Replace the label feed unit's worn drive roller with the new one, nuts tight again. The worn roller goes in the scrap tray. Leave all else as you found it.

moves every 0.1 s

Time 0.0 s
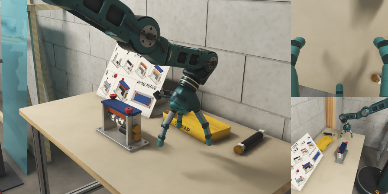C519 R528613478500600500584500554148t500416653i573542653m427542653e494530451

hold
R505502502503494497500t500506500i495497500m505497500
R513506505507485493500t500512500i490494500m510494500
R519503506508474492500t500511500i490494500m510494500
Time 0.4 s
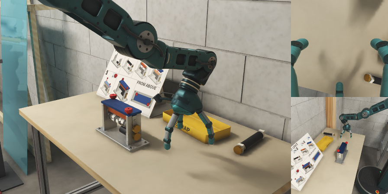C519 R531614479504600505578493562140t500422653i568539653m432539653e493533450

R523492506507465494500t500509500i491495500m509495500
R524479505504460496500t500506500i491495500m509495500
R523467503501458499500t500505500i491495500m509495500
R520461501500459500500t500505500i491495500m509495500
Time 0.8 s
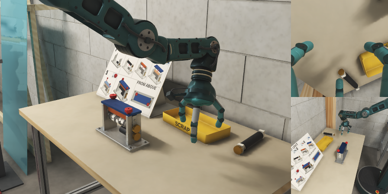C519 R541606481504599515533485593115t500432653i556532653m444532653e493532450

R519459500502461500500t500507500i491495500m509495500
R515463499502466499500t500508500i491495500m509495500
R511468499503472499500t500508500i490494500m510494500
R506480499502482499500t500508500i490494500m510494500
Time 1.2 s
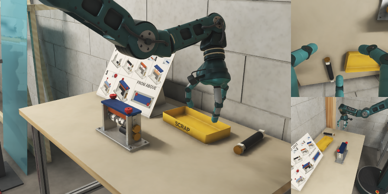C519 R548589481496598519481481596090t500442653i544525653m456525653e493532449

R503492500501492499500t500508500i490494500m510494500
R500499501t500508500i490494500m510494500
Rt500508500i489494500m511494500
Rt500511500i489494500m511494500
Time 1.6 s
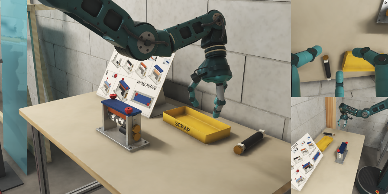C519 R548588481496598519477481595065t500452653i532518653m468518653e493533449

Rt500512500i495497500m505497500 B500500501
Rt500513500i495497500m505497500 B496500509
Rt500513500 B490500523
Rt500503499i493496498m507496498 B482499540
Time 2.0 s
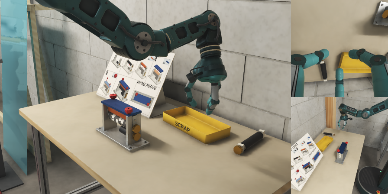C519 R543588485494598518473481594045t500468653i526515653m474515653e490533450

R497498500t500502500i499499500m501499500 B476499554
R496498500t500502500 B472498563
R497498500t500504500 B469498569
B468498571
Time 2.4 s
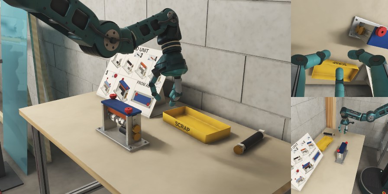C519 R513588499492598517456481588042t500470653i525514653m475514653e471533454

B470498567
B474498560
B478499548
B484499533
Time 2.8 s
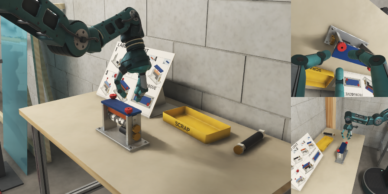C519 R486588507489598516442481579042t500471653i525514653m475514653e451533455

R502501500 B492500518
hold
R504502500
hold
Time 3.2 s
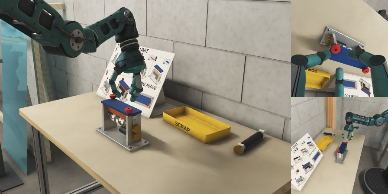C519 R484588507488598515440481578042t500471653i525514653m475514653e447533455

R500500500
hold
hold
hold
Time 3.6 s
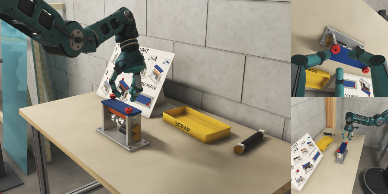C519 R484588507489598515440481578042t500471653i525514653m475514653e447533455

hold
R501502501500503500500
R501510500500517500500
R500517500501531500500
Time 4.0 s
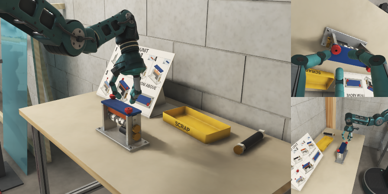C519 R484591507491598517454481587042t500471653i525514653m475514653e448532455

R500519500501538500500
R500516500500539501500
R501513500500541501500
R500511500500544500500
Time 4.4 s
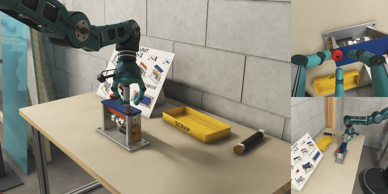C519 R484597508502598520510480597042t500471653i525514653m475514653e451528457

R499511500500545500500
R499510500500542500500
R500505500500527500500
hold
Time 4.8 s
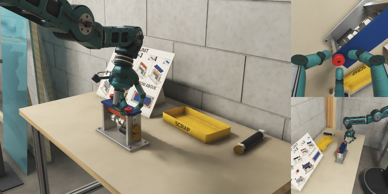C519 R484601508511598516555480581042t500471653i525514653m475514653e453524459

hold
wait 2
Rt500503500i497498500m503498500
Rt500509500i495497500m505497500
Rt500510500
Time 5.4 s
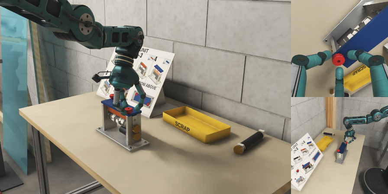C519 R484600507511598517554480582036t500474653i523513653m477513653e453524459

Rt500505500i495497500m505497500
Rt500500499i495497500m505497500
Rt500503498i496498498m504498498
Rt500507497i493496496m507496496
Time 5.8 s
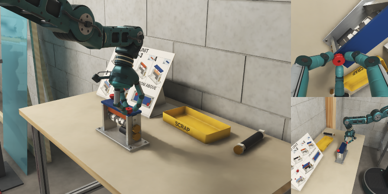C519 R484601507511598517554480582025t500478652i517510653m482510653e453524458

Rt500509497i493496495m508496495
R500500500500498500500
R500499500500488500500t500507498i496498498m505497498
R501499500500475500500t500506498
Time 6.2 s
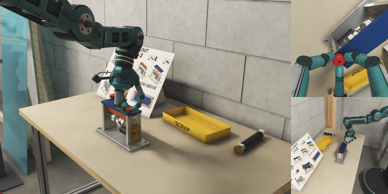C519 R484601507510598517549480585023t500480652i516509651m483510651e453524459

R502499500500461500500
R502500501500452500500
R502500501500447500500t500507497i494497497
R502499501500446499500t500508497i493496497m506497497
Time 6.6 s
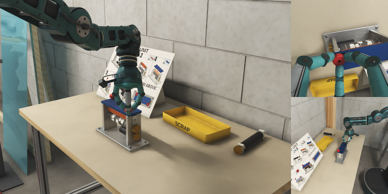C519 R484601507496598519487480597023t500479652i517510651m483510652e451526458

R502499501500446499500t500509496i492496496m507496496
R502500502500446499500i492495496m508496496
R501500502500446499500
R501499502501446499500
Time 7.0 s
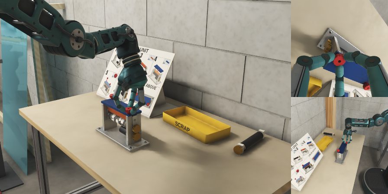C519 R485601507484598511421481559022t500480652i517510651m484509651e447534455

R501499502501446500500
R501499502500445500500
R501499502500445500500
R500499502501446500500
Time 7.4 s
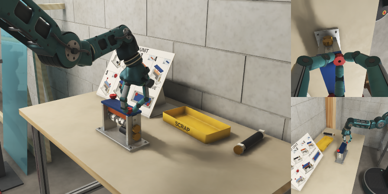C519 R485601507481598496403480484022t500480652i517510651m484509651e445539450

R500499502501446500500
R500499501501450500500
R500499501501468500500
hold
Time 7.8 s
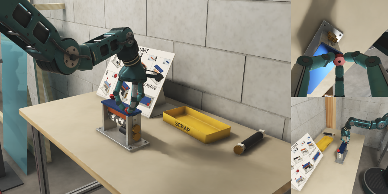C519 R485601507487598486434481428022t500481652i517510651m483510651e445542447

Ri491496496m509497496
Ri491496496m509497496
R501499501t500506497i493497497m507498497
Rt500502499i498499499m502499499
R501498501500502500500t500499500i501500500m499500500
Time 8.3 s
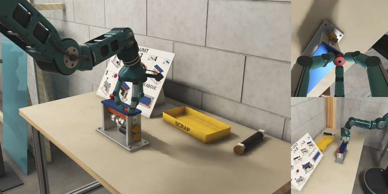C519 R485600508488598486435481427023t500480652i517510652m483510652e445542447

R501499500500514500500t500498500i501501500
R500500499499528501500t500497500i501501500m499501500
R499501498499543501500t500497500i502501499m498501499
R500500498499554500500
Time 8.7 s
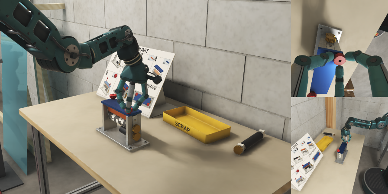C519 R485600508482598493409481464028t500477652i519511651m481511651e445541448

R500500498500559500500
R500499499500560500500t500498501i501501501m498501501
R499500498499561500500i502501501
R499499499499560500500m498501501
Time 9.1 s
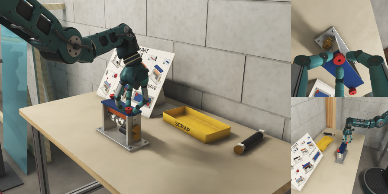C519 R485600507482598508410480538032t500476652i521512652m479512652e446537453

R499500499499560500500t500499500i501501501
R499500500500560500500t500499500
R499499499500560500500
R499499499500560500500
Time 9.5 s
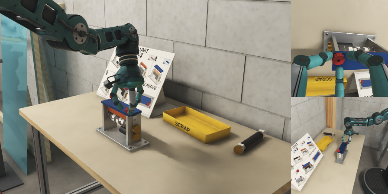C519 R484600507495598519472480594034t500475652i522513653m478513652e449529457

R499499500499560500500
R500500500500560501500
R500500500500560501500
R499500500500560500500
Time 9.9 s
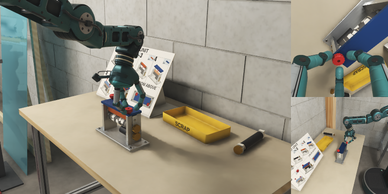C519 R484600507511598516555481581034t500475652i522513653m478513652e453523459

R500499501500560500500
R500500500500560501500
R500500501501560501500
R500500501501560500500
